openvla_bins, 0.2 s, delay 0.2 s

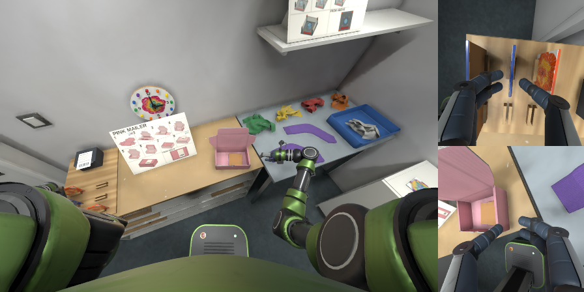R 273 66 874, -44 15 88, 88 24 40, 26, tips 0 -22 146, 12 21 147, -12 21 147. L -797 281 746, -24 61 76, -33 -78 52, 26, tips 0 22 145, 12 -21 147, -12 -21 147. Base. Camera 1686, 0 -55 -83

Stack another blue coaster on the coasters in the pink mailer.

128 128 128 128 128 128 52 128 128 128 128 128 128 128 128 128 128 128 128 128 128 128 54 128 128 128 128 128 128 128 128 128 128 128 128
